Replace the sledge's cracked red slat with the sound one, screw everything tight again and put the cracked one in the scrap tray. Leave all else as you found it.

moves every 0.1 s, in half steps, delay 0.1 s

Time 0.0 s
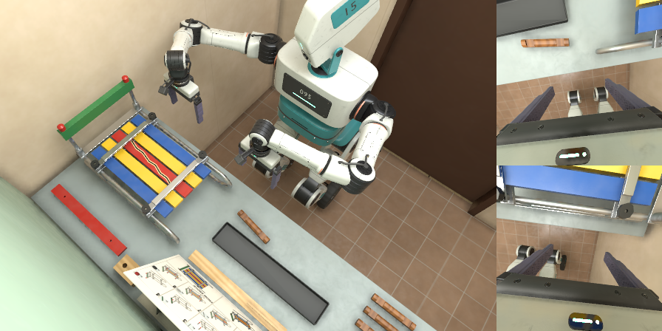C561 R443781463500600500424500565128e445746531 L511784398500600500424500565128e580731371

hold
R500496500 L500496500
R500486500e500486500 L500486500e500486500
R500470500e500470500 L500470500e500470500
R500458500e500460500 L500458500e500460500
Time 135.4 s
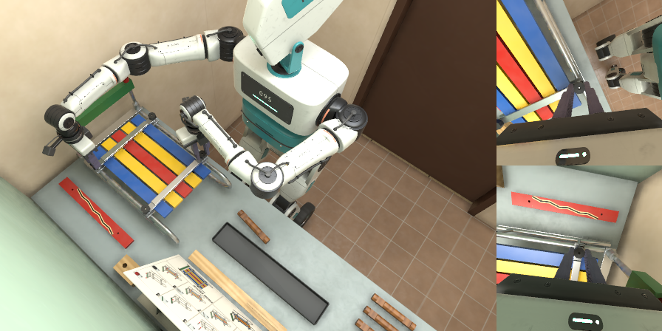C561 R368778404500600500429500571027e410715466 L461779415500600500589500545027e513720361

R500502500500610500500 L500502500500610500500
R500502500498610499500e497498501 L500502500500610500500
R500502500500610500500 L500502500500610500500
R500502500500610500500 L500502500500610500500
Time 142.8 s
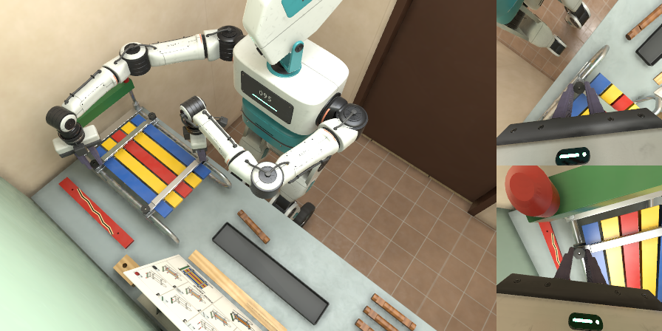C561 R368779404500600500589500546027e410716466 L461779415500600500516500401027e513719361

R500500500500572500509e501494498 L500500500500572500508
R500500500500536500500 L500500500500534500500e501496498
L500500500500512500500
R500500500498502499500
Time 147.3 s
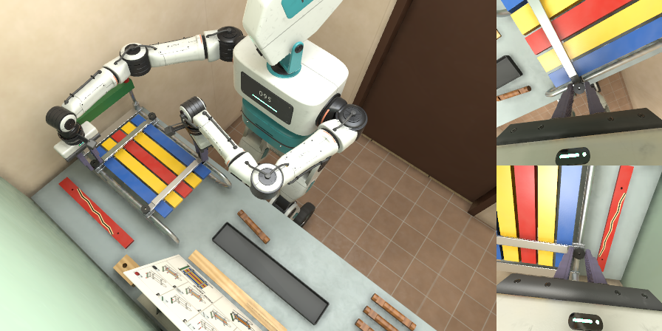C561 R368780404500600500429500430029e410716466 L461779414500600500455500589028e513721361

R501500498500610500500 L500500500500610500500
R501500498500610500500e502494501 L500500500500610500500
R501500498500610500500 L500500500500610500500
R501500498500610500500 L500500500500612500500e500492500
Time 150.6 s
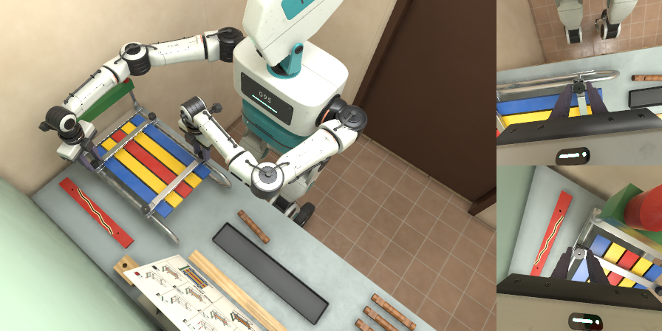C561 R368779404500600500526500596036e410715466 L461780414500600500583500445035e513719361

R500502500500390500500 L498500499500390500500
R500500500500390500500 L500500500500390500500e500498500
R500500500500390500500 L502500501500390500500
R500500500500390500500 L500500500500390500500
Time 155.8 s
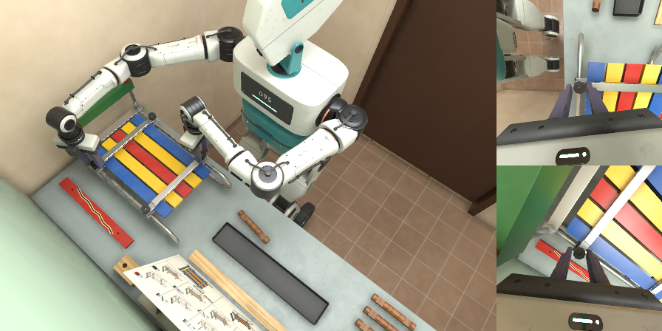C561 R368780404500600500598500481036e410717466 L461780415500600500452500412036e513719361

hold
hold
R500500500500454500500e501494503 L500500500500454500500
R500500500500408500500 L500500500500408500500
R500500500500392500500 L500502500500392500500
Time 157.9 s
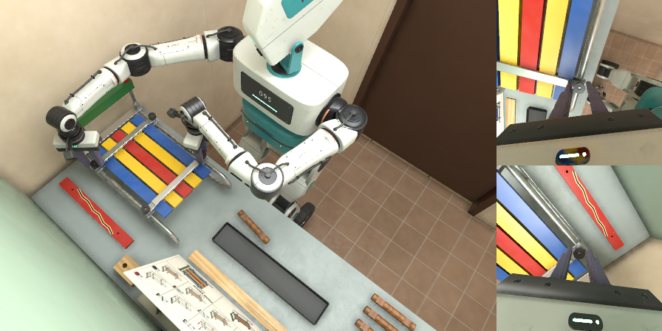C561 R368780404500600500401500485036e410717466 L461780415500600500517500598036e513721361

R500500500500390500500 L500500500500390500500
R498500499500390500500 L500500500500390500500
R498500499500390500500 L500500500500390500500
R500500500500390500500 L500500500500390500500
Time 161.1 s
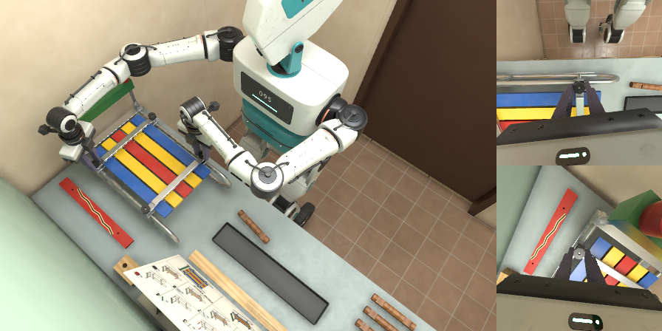C561 R368780404500600500534500594027e410716466 L461780415500600500579500438029e513720361

R500500500498606499500 L500500500500606500500
R500500500500602500500 L500500500502602501500
R500500500500592500500 L500500500502592501500e502492496
R500500500500562500500 L500500500500562500500
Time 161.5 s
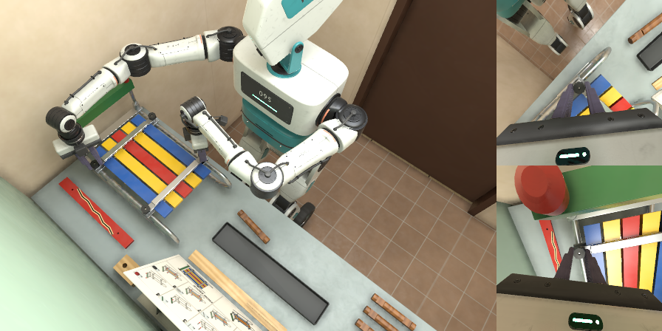C561 R368780404500600500590500544027e410716466 L461780415500600500513500401029e513720361

R500500500500528500500e501496503 L500500500500528500500
R500500500500510500500 L500500500500510500500
hold
hold
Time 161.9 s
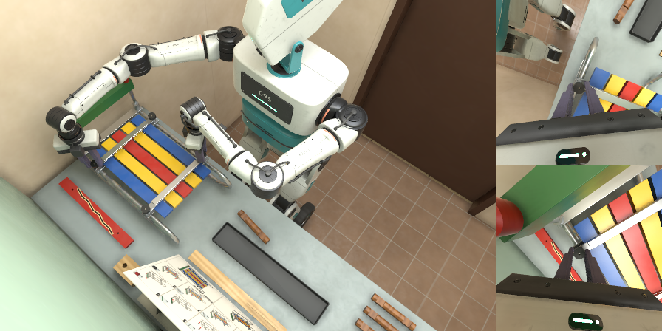C561 R368780404500600500598500517027e410716466 L461780415500600500485500401028e513719361

R500500500500502500514 L500500500500500500514
R500500500500502500510 L500500500500500500509
hold
hold
hold
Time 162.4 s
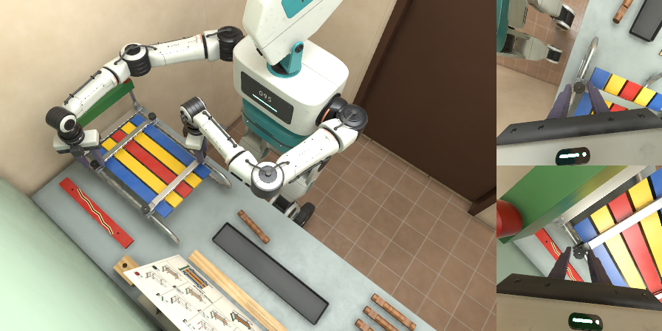C561 R368780404500600500599500516041e410716466 L461780415500600500484500401037e513719361

hold
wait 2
L500500500500456500503
L500500500500412500500
L500500500500398500500
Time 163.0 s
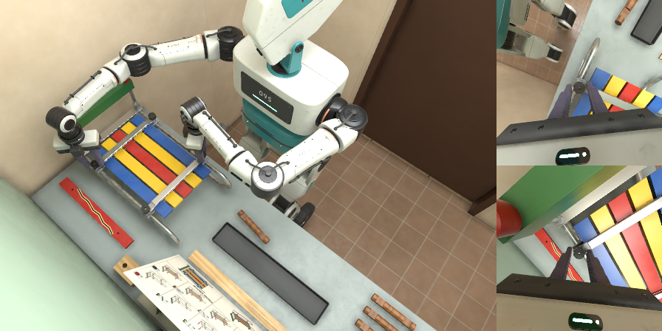C561 R368780404500600500599500516037e410716466 L461780415500600500497500400037e513719361

L500500500500398500500
L500500500500396500496
L500500500500396500500
L500500500500400500500e501494498
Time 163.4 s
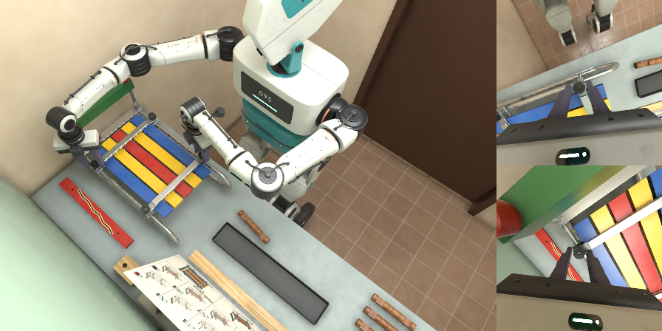C561 R368780404500600500599500516037e410716466 L461780414500600500568500427040e513720361

L500500500500410500506
L500500500500442500500
L500500500500476500500
L500500500500492500500
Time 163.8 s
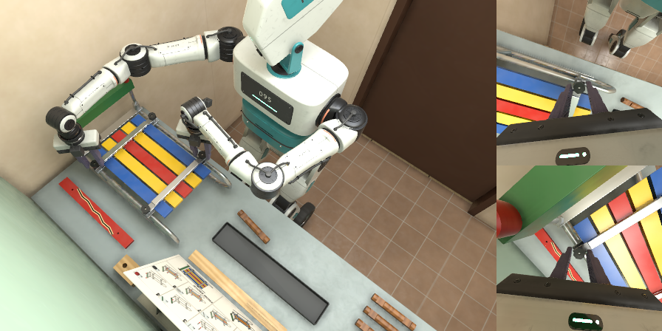C561 R368780404500600500599500516037e410716466 L461780414500600500598500481036e514720361

hold
hold
L500500500500502500484
hold
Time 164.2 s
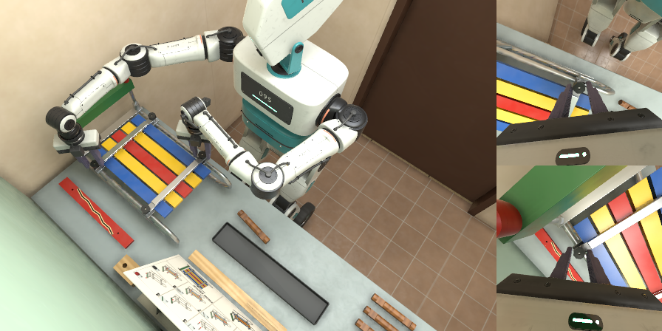C561 R368780404500600500599500516037e410716466 L461780414500600500599500485036e514720361

hold
hold
hold
hold
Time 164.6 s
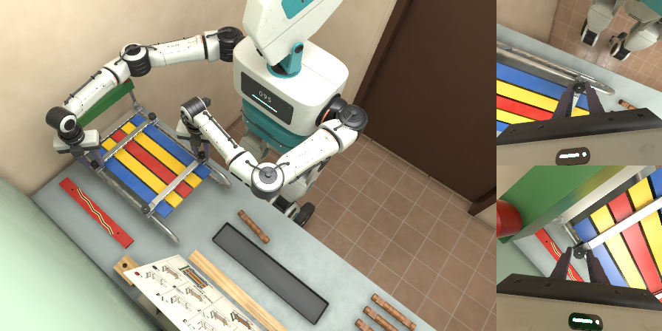C561 R368780404500600500599500516037e410716466 L461780414500600500599500484028e514720361

L500500500500506500500
L500500500500542500490
L500500500500584500500
L500500500500602500500
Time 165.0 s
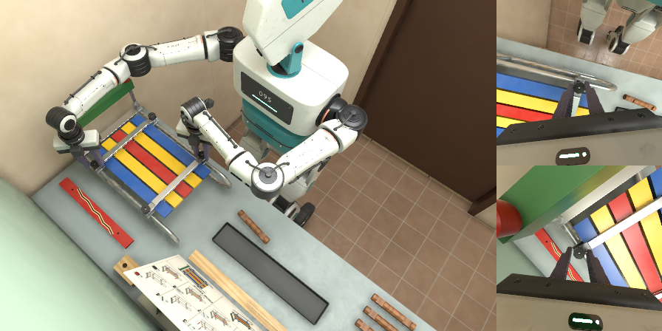C561 R368780404500600500599500516037e410716466 L461780414500600500593500463027e514720361

L500500500500604500500
L500500500500606500500
L500500500500606500500e500496500
L502500501500604500500
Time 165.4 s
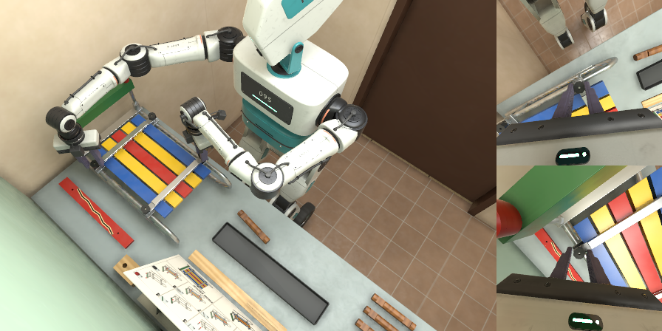C561 R368780404500600500599500516037e410716466 L461780414500600500550500413027e513720361

L502500501500594500500
L502500501500564500500
L500500500500532500500
hold
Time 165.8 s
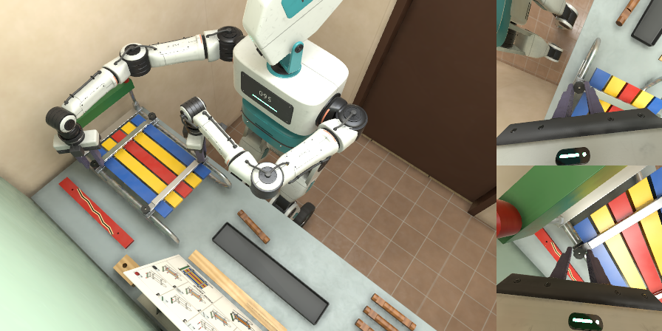C561 R368780404500600500599500516037e410716466 L461780415500600500488500401027e513720361

hold
L500500500500506500514
L500500500500506500510
L500500500500504500500
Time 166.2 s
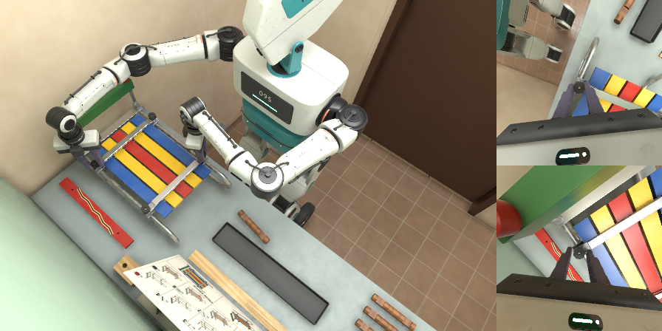C561 R368780404500600500599500516037e410716466 L461780415500600500486500401028e513720361

hold
hold
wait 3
R500500500500500500483
hold
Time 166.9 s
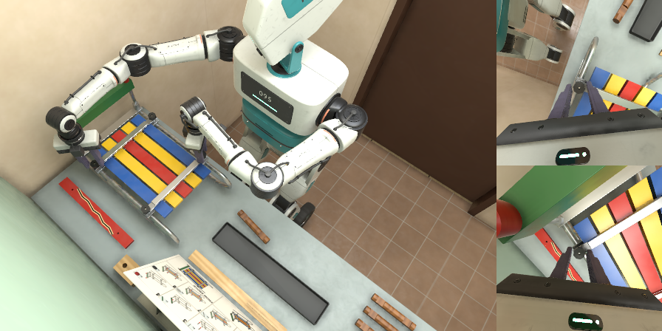C561 R368780404500600500599500516037e410716466 L461780415500600500484500401037e513720361

hold
hold
hold
hold
R500500500500508500500
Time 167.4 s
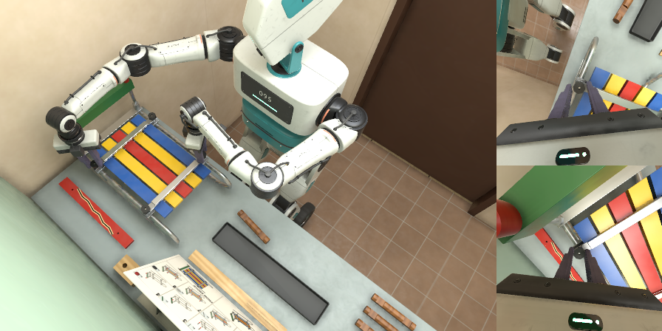C561 R368780404500600500599500516027e410716466 L461780415500600500484500401037e513720361

R500500500500522500490
R500500500500534500500
R500500500500540500500
R500500500500536500500
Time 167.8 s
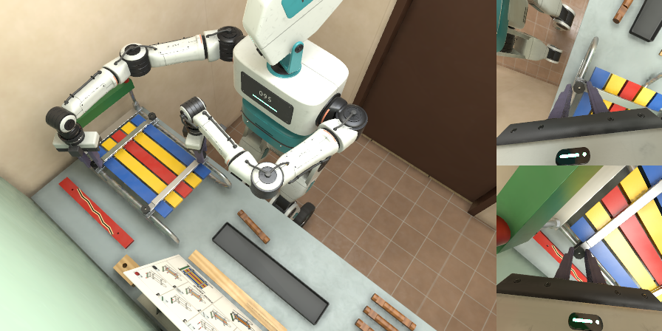C561 R368780404500600500600500499027e410716466 L461780415500600500484500401037e513720361

R500500500500528500500
R500500500500518500500
hold
hold
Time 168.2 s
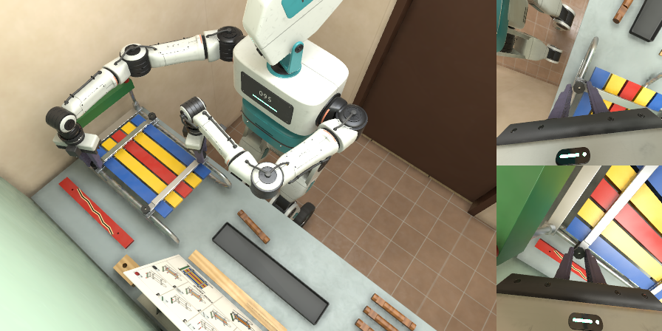C561 R368780404500600500598500483027e410717466 L461780415500600500484500401037e513720361

R500500500500502500514
R500500500500502500510
hold
hold
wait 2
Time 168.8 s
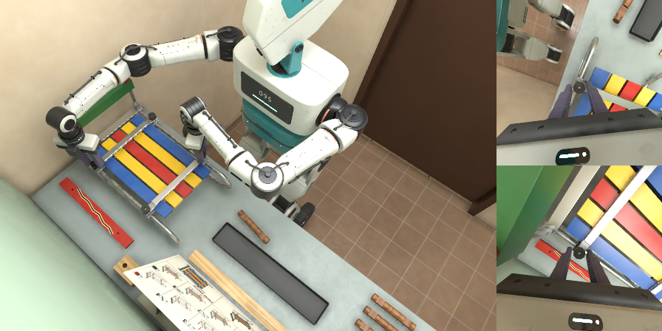C561 R368780404500600500598500482037e410717466 L461780415500600500484500401037e513720361

hold
hold
R500500500500458500500e501496503
R500500500500414500500
R500500500500400500500
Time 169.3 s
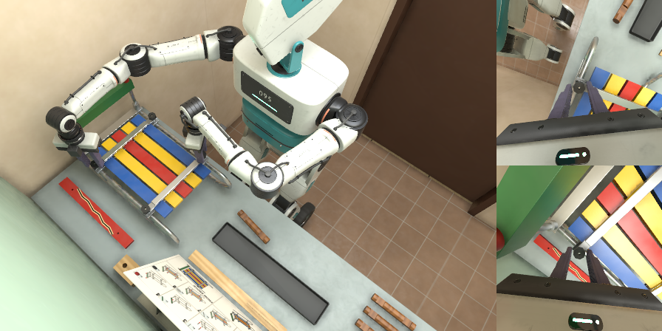C561 R368780404500600500600500503037e410716466 L461780415500600500484500401037e513720361

R500500500500400500500
R500500500500398500500e502494501
R500500500500398500500
R500498500500398500500
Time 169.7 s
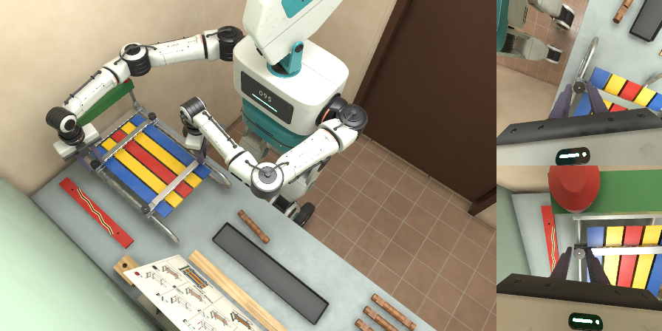C561 R368780404500600500569500572037e410716466 L461780415500600500484500401037e513720361

R500500500500398500500
R500502500500400500500
R500502500500400500500e501494498
R500500500500402500500 Le501492498
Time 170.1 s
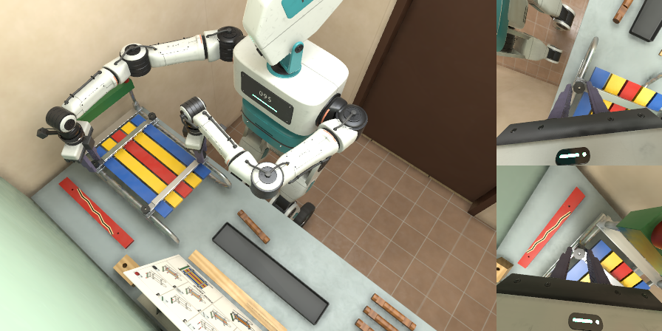C561 R368780404500600500500500600037e410717466 L461780415500600500484500401037e513720361

R500498500500412500500
R500500500500444500500
R500502500500474500500
hold
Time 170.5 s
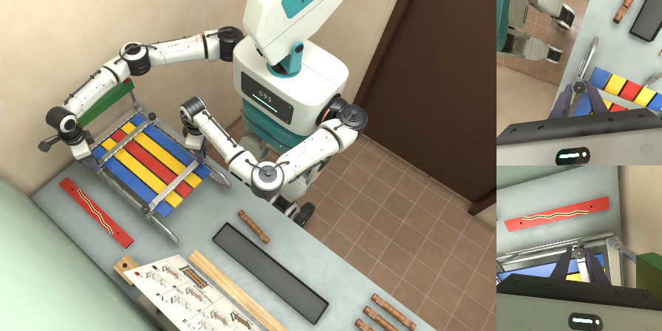C561 R368780404500600500449500586037e410715466 L461780415500600500484500401037e513719361

hold
R500500500500500500483
hold
R500500500
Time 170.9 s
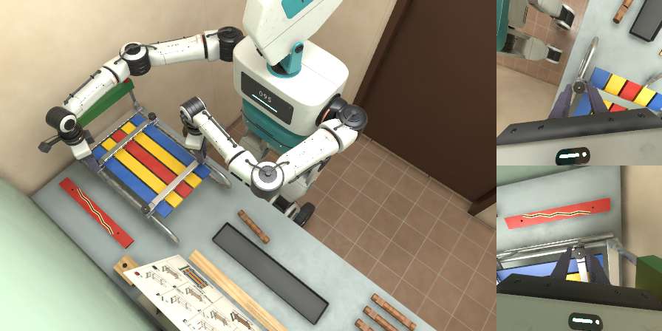C561 R368780404500600500447500585036e410715466 L461780415500600500484500401037e513719361

hold
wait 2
R500500500500522500490
R500500500500544500500
R500500500500554500500
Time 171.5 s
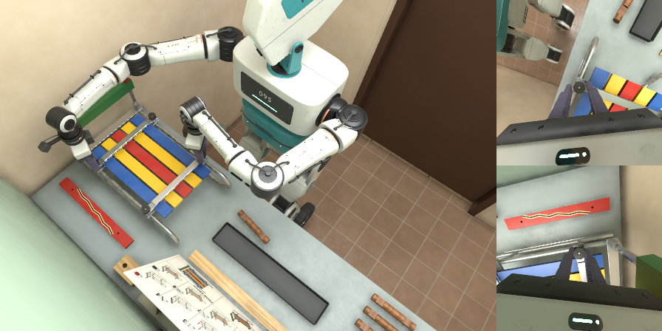C561 R368780404500600500448500586027e410715466 L461780415500600500484500401037e513719361

R500500500500552500500
R500500500500538500500
R500500500500526500500
R500500500500522500500
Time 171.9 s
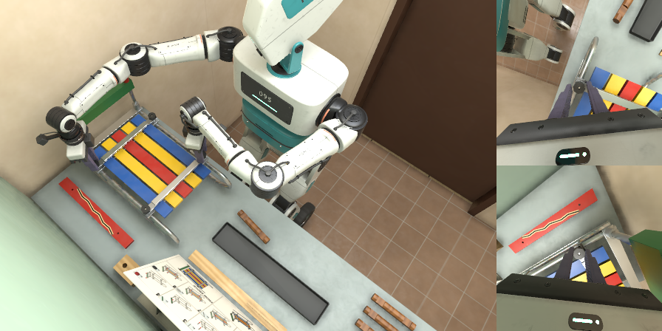C561 R368780404500600500483500599027e410716466 L461780415500600500484500401037e513719361

R500500500500520500500
R500500500500520500500
R500500500500520500500
R500500500500520500500
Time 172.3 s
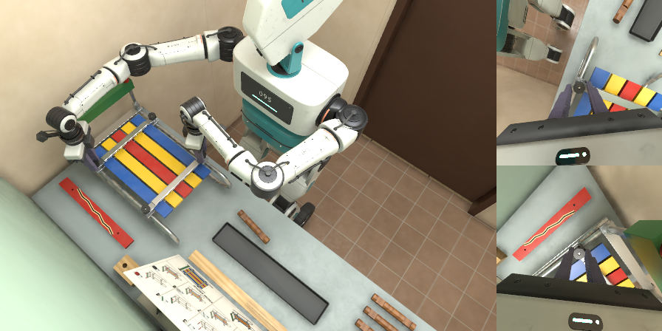C561 R368780404500600500496500600027e410716466 L461780415500600500484500401037e513719361

R500500500500520500500
R500500500500520500500
R500500500500520500500
R500500500500520500500
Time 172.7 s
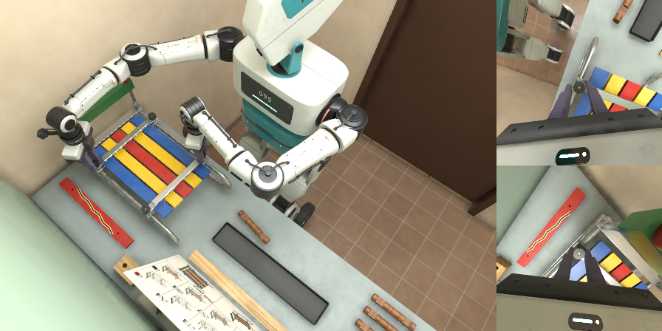C561 R368780404500600500509500600027e410716466 L461780415500600500484500401037e513719361

R500500500500524500500
R500500500500536500500
R501500498500544500500
R501500498500538500500
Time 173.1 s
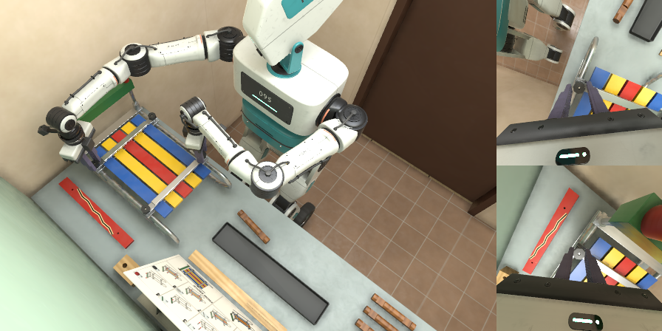C561 R368780404500600500526500597027e410716466 L461780415500600500484500401037e513719361

R500500500500528500500
R500500500498524499500
R500500500498522499500
R501500498500522500500
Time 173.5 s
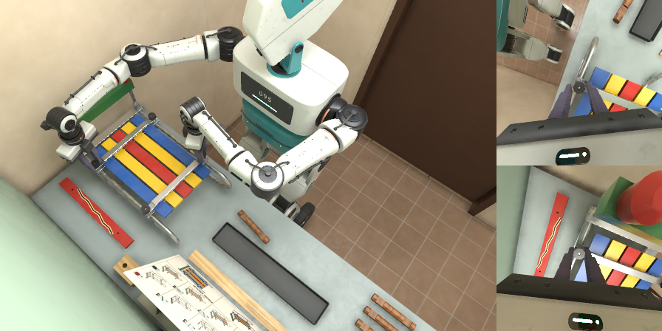C561 R368780404500600500545500589027e410717466 L461780415500600500484500401037e513719361

R501500498500522500500
R501500498500520500500
R500500500500520500500
R500500500500522500500e501494503
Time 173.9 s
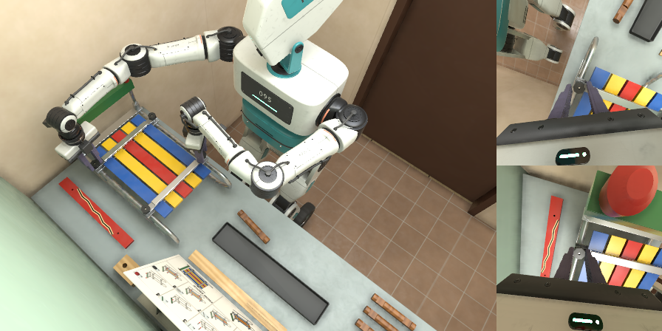C561 R368780404500600500556500583028e410717466 L461780415500600500484500401037e513719361

R498500499500522500500
R497500501500520500500
R500500500500522500500
R500500500500536500500
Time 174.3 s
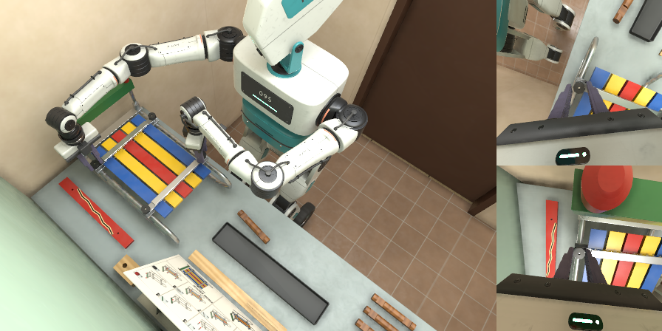C561 R368780404500600500565500576029e410716466 L461780415500600500484500401037e513719361

R500500500500548500500
R500500500500552500500
R500500500500552500500
R500500500500552500500
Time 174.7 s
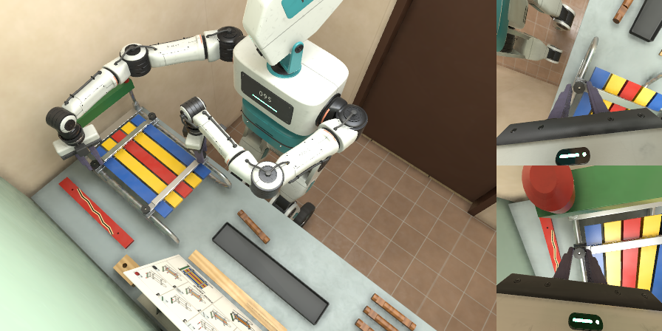C561 R368780404500600500586500551029e410716466 L461780415500600500484500401037e513719361

R500500500500552500500e501496503
R500500500500550500500
R500500500500552500500
R499500502500542500500
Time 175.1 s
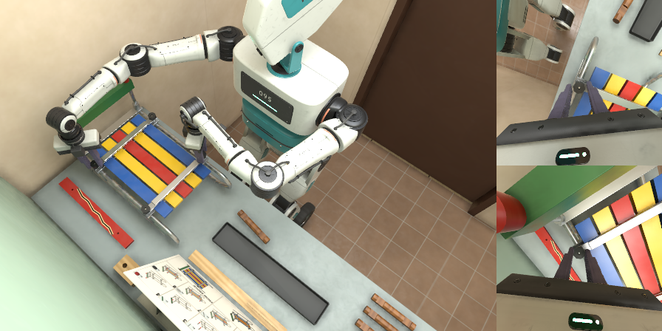C561 R368780404500600500599500517028e410716466 L461780415500600500484500401037e513719361

R499500502500528500500
R500500500500522500500
R500500500500520500500
R500500500500520500500
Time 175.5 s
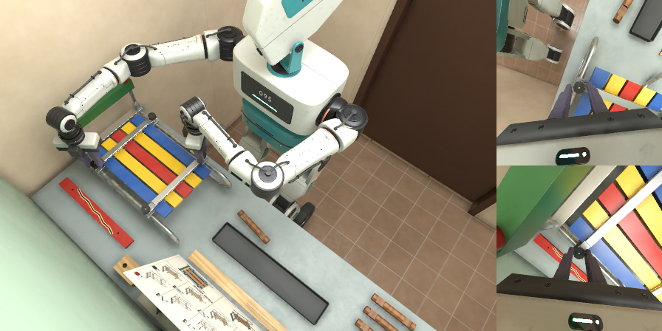C561 R368780404500600500600500494029e410716466 L461780415500600500484500401037e513719361

R500500500500520500500
hold
hold
R500500500500502500515
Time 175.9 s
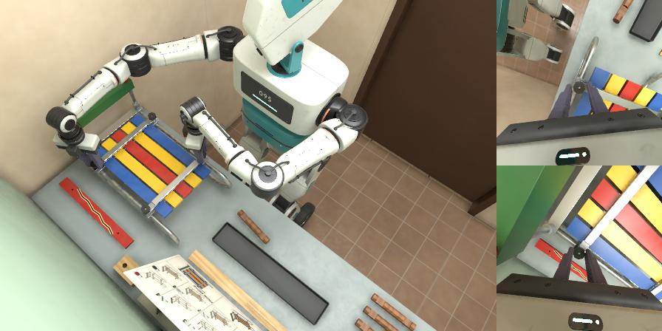C561 R368780404500600500599500484029e410717466 L461780415500600500484500401037e513719361

R500500500500502500509
hold
hold
hold
hold
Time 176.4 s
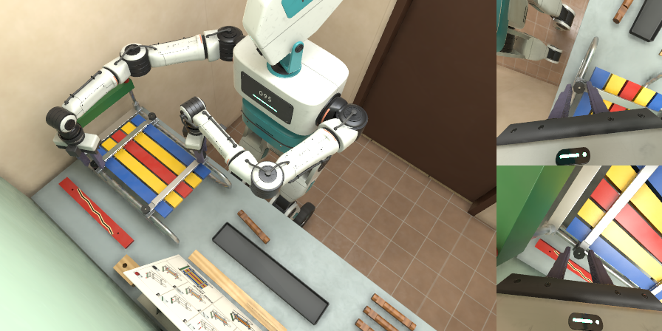C561 R368780404500600500599500483038e410717466 L461780415500600500484500401037e513719361

R500496500 L501496498500500500504
R500476500 L501478498
R504456497500494500500 L503456495500494500500
R522448489500466500500e503470499 L518448471500468500500
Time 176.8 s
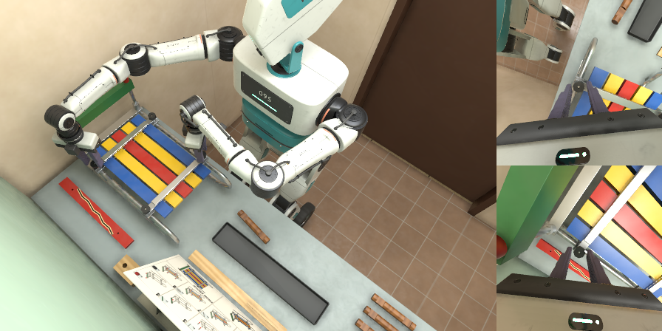C561 R368778404500600500598500482038e410716466 L461778414500600500484500401037e514718361

R540454481500436500500 L534454441500440500497
R554472477500416500500 L545474417500420500500
R560492473500406500500 L552492405500408500500
R560502473500402500500 L553500402501402498507
